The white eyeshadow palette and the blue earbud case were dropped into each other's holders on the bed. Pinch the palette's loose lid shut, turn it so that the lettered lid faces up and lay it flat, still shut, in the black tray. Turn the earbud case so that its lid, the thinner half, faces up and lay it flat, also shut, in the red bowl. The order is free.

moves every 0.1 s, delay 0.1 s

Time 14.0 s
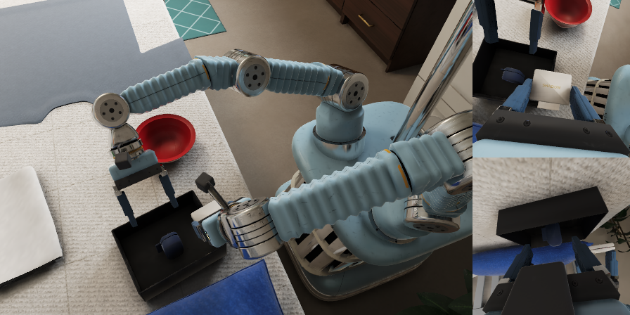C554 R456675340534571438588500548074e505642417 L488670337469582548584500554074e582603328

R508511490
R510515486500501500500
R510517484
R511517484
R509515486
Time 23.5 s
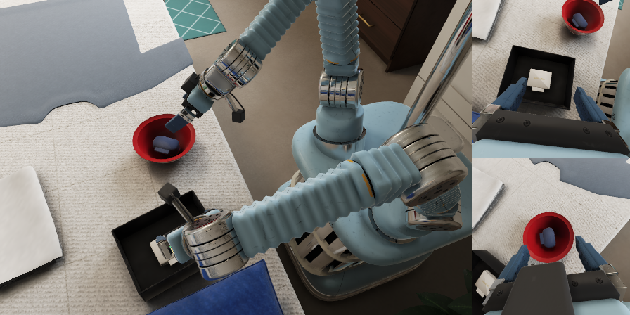C554 R465662402439578516531505595094e553598451 L475665327470582548585500553094e567610328

done
